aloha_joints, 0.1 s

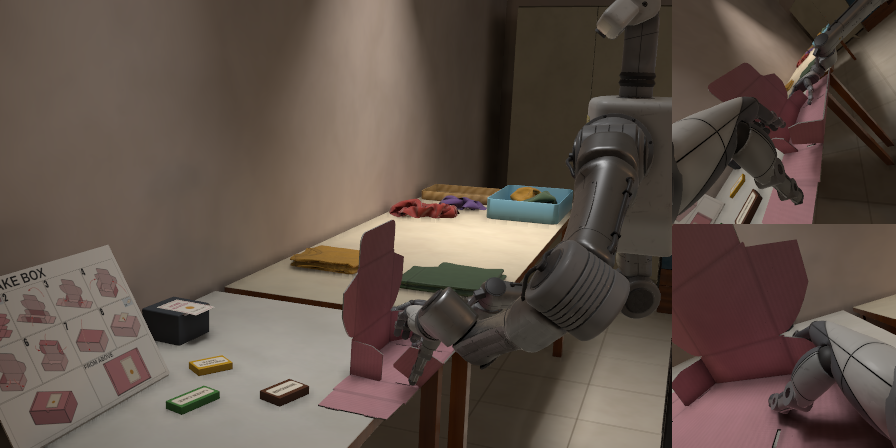R joints -9 15 -23 107 54 -18 13, 517 -74 811, 29 84 -46, 94 -15 32, 69, tips 12 13 134, 25 100 135, 7 97 135, -12 93 131. L joints -5 72 -49 126 -9 -1 36, 395 230 880, 36 -28 -89, -39 82 -41, 101, tips 9 8 133, 24 -107 136, 7 -111 135, -11 -112 131. Torso joints 801. Base. Camera -41 1653 1429, 38 -90 -19, -92 -40 2
[-0.088, 1.263, -0.862, 2.200, -0.157, -0.023, 0.627, 0.97, 0.009, 0.008, 0.133, 0.024, -0.107, 0.136, 0.007, -0.111, 0.135, -0.011, -0.112, 0.131, -0.162, 0.258, -0.407, 1.871, 0.951, -0.314, 0.219, 0.67, 0.012, 0.013, 0.134, 0.025, 0.100, 0.135, 0.007, 0.097, 0.135, -0.012, 0.093, 0.131, 0.801, 0.000, 0.000, 0.000]

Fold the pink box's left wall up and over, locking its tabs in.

[-0.352, 1.061, -0.618, 2.147, -0.222, 0.026, 0.546, 0.97, 0.009, 0.008, 0.133, 0.025, -0.111, 0.135, 0.007, -0.111, 0.135, -0.011, -0.111, 0.131, -0.152, 0.280, -0.436, 1.844, 0.983, -0.258, 0.171, 0.75, 0.011, 0.003, 0.134, 0.025, 0.096, 0.136, 0.007, 0.097, 0.135, -0.012, 0.093, 0.131, 0.800, 0.000, 0.000, 0.000]
